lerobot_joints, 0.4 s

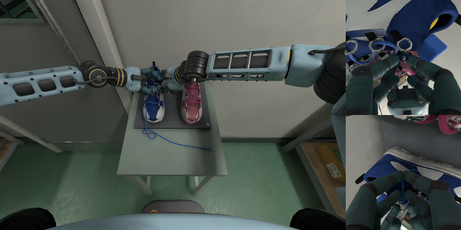R joints 100 24 -112 93 -109 35 73, 591 34 939, 48 46 -75, -83 -4 -55, 0, tips 18 -6 130, 19 6 130, -19 9 131, -19 -10 131. L joints 95 53 -109 105 -75 19 24, 569 70 967, 43 -71 -56, 80 0 61, 11, tips 19 14 131, 19 -14 131, -19 -14 131, -19 14 131. Torso joints 682. Base. Head 0 55. Camera 142 1 1371, 56 0 -83, 0 -100 0
{"right_j1.pos": 99.6, "right_j2.pos": 23.6, "right_j3.pos": -112.3, "right_j4.pos": 93.2, "right_j5.pos": -109.1, "right_j6.pos": 35.1, "right_j7.pos": 73.2, "right_grip.pos": 0, "right_thumb_x.pos": 18.5, "right_thumb_y.pos": -6.0, "right_thumb_z.pos": 130.5, "right_index_x.pos": 18.6, "right_index_y.pos": 5.8, "right_index_z.pos": 130.2, "right_middle_x.pos": -18.6, "right_middle_y.pos": 8.6, "right_middle_z.pos": 131.2, "right_ring_x.pos": -18.6, "right_ring_y.pos": -10.0, "right_ring_z.pos": 131.2, "left_j1.pos": 94.8, "left_j2.pos": 53.1, "left_j3.pos": -109.0, "left_j4.pos": 105.5, "left_j5.pos": -75.3, "left_j6.pos": 19.2, "left_j7.pos": 23.5, "left_grip.pos": 10, "left_thumb_x.pos": 18.8, "left_thumb_y.pos": 13.8, "left_thumb_z.pos": 131.4, "left_index_x.pos": 18.6, "left_index_y.pos": -13.9, "left_index_z.pos": 131.3, "left_middle_x.pos": -18.6, "left_middle_y.pos": -14.1, "left_middle_z.pos": 130.9, "left_ring_x.pos": -18.6, "left_ring_y.pos": 14.3, "left_ring_z.pos": 131.2, "t1.pos": 681.7, "forward.pos": 0.0, "left.pos": 0.0, "turn_left.pos": 0.0, "pan.pos": 0.1, "tilt.pos": 55.0}

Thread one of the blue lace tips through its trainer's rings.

{"right_j1.pos": 99.6, "right_j2.pos": 23.2, "right_j3.pos": -112.1, "right_j4.pos": 93.2, "right_j5.pos": -109.3, "right_j6.pos": 35.3, "right_j7.pos": 73.8, "right_grip.pos": 0, "right_thumb_x.pos": 18.5, "right_thumb_y.pos": -1.1, "right_thumb_z.pos": 128.6, "right_index_x.pos": 18.6, "right_index_y.pos": -1.7, "right_index_z.pos": 126.9, "right_middle_x.pos": -18.6, "right_middle_y.pos": -1.8, "right_middle_z.pos": 127.1, "right_ring_x.pos": -18.6, "right_ring_y.pos": 0.7, "right_ring_z.pos": 126.9, "left_j1.pos": 94.6, "left_j2.pos": 53.0, "left_j3.pos": -108.8, "left_j4.pos": 105.2, "left_j5.pos": -75.0, "left_j6.pos": 19.2, "left_j7.pos": 23.2, "left_grip.pos": 9, "left_thumb_x.pos": 18.8, "left_thumb_y.pos": 10.9, "left_thumb_z.pos": 131.5, "left_index_x.pos": 18.6, "left_index_y.pos": -10.9, "left_index_z.pos": 131.3, "left_middle_x.pos": -18.6, "left_middle_y.pos": -11.6, "left_middle_z.pos": 130.9, "left_ring_x.pos": -18.6, "left_ring_y.pos": 11.7, "left_ring_z.pos": 131.2, "t1.pos": 681.7, "forward.pos": 0.0, "left.pos": 0.1, "turn_left.pos": 0.0, "pan.pos": 0.1, "tilt.pos": 54.9}
